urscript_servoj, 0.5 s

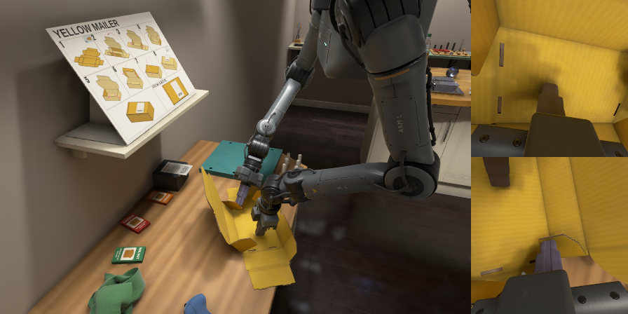R joints 11 35 -72 87 -11 -14 -28, 304 -33 872, 27 62 -74, 81 27 52, 0. L joints -29 2 -26 92 12 -52 31, 219 73 836, 18 -14 -97, 31 -93 19, 0. Torso joints 765. Base. Camera 195 824 1569, 12 -85 -51, -99 -14 0
servoj([0.1978, 0.6118, -1.2570, 1.5224, -0.1898, -0.2411, -0.4855]) # right
rq_move(255) # right
servoj([-0.5032, 0.0287, -0.4467, 1.6128, 0.2027, -0.9073, 0.5486]) # left
rq_move(255) # left
set_torso([0.765])
set_base([0.000, 0.000, 0.0000])

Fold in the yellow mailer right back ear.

servoj([0.2448, 0.5242, -1.2517, 1.4219, -0.2848, -0.2461, -0.4298]) # right
rq_move(254) # right
servoj([-0.4912, 0.0240, -0.4496, 1.5748, 0.2061, -0.8724, 0.5511]) # left
set_torso([0.764])
set_base([0.000, 0.000, 0.0002])
